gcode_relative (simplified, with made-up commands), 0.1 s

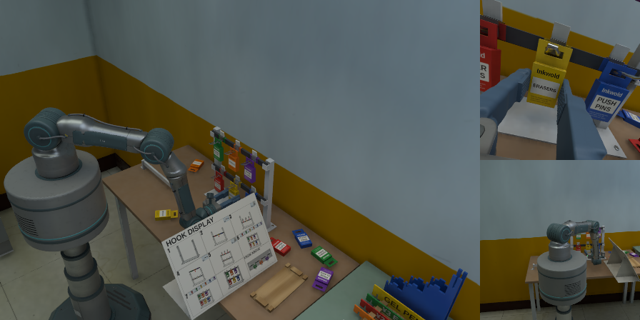R 477 -549 105, 94 -33 0, -33 -94 0, 49. Base. Camera -760 -1264 1240, 73 41 -55, 50 -87 1

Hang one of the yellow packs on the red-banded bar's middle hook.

G91 G1 X0.0 Y0.5 Z-0.2 A0.0 B0.0 C0.0 S61.7
